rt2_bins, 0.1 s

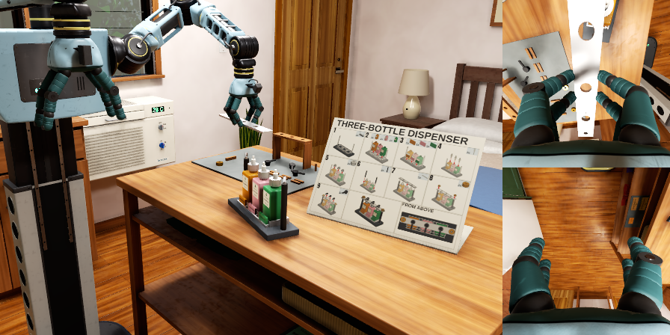R 555 -125 383, 0 0 -100, 0 100 0, 112, tips 19 -66 131, 19 66 131, -19 66 131, -19 -66 131. L 305 478 248, -1 1 -100, -20 -98 -1, 27, tips 18 21 130, 19 -22 131, -19 -22 131, -19 22 130. Base. Camera 1352 -445 548, -70 64 -31, 67 74 1

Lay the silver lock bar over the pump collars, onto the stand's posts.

0 128 128 128 128 128 128 0 128 128 128 128 128 128 128 128 128 128 128 128 147 118 124 128 128 123 226 128 128 128 128 128 128 128 128 128 128 128 128 128 128 128
